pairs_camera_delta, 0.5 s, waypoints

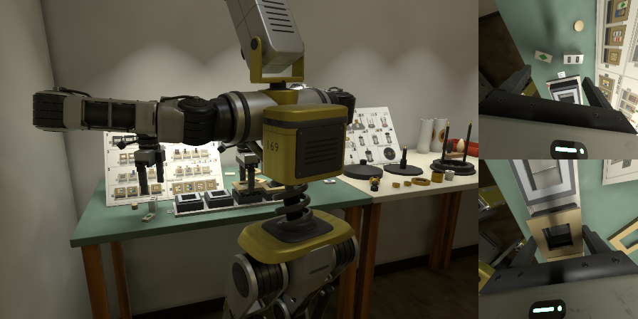R 27 87 1069, 2 97 26, -27 -24 93, 85. L -278 80 980, 2 97 26, 19 -25 95, 100. Base. Camera 429, -2 -97 -26

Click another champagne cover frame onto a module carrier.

R: position x=-1 y=+12 z=+3 rotation rx=-0.5 ry=+0.0 rz=+0.0 grip=-11 | L: position x=+0 y=+0 z=+0 | base forward=+0 left=+0 turn_left=+0.0
